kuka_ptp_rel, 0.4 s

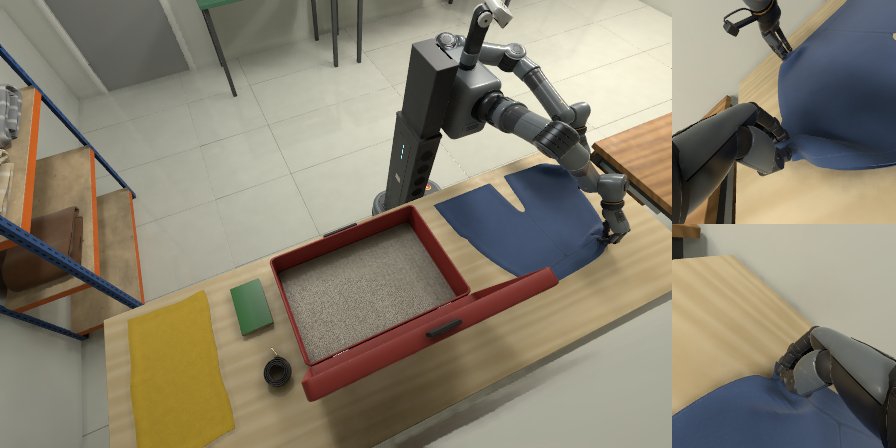R joints 52 126 -99 113 56 -49 113, 315 -702 36, -1 0 -100, 4 -100 0, 0, tips 16 53 118, 24 54 123, 6 59 124, -13 55 121. L joints 95 -8 -84 64 90 -41 3, 420 -373 45, 1 0 -100, -4 100 0, 0, tips 18 -46 120, 25 -62 125, 6 -60 124, -13 -56 121. Torso joints 564. Base. Camera -821 -945 1172, 16 51 -85, 93 -36 -4

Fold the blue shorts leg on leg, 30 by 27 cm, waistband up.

R: PTP_REL {A1 0.65, A2 2.15, A3 1.32, A4 1.14, A5 2.24, A6 -1.10, A7 -2.71}
R: SET_thumb({thumb_x -0.1, thumb_y 1.0, thumb_z 0.0})
R: SET_middle({middle_x 0.0, middle_y -1.2, middle_z -0.2})
L: PTP_REL {A1 3.54, A2 1.22, A3 0.55, A4 1.41, A5 3.91, A6 -0.76, A7 -0.07}
L: SET_index({index_x 0.0, index_y 1.0, index_z -0.5})
L: SET_middle({middle_x 0.0, middle_y 1.0, middle_z -0.6})
